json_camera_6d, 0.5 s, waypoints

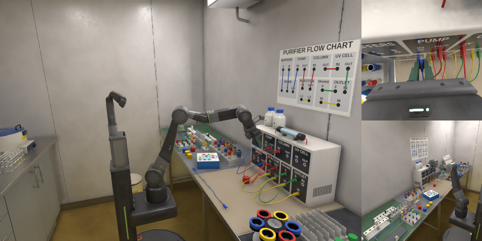R 472 146 1280, 51 80 32, 26 21 -94, 13. Base. Camera 683, -4 -97 -23
{"arm": {"position": [0.472, 0.146, 1.280], "rotation": [0.817, -0.567, 0.102, 0.264, 0.210, -0.941], "gripper": 0.013}, "base": [0.000, 0.000, 0.000]}

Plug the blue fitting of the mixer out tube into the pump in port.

{"arm": {"position": [0.494, 0.144, 1.285], "rotation": [0.815, -0.571, 0.096, 0.264, 0.220, -0.939], "gripper": 0.000}, "base": [0.000, 0.000, 0.000]}
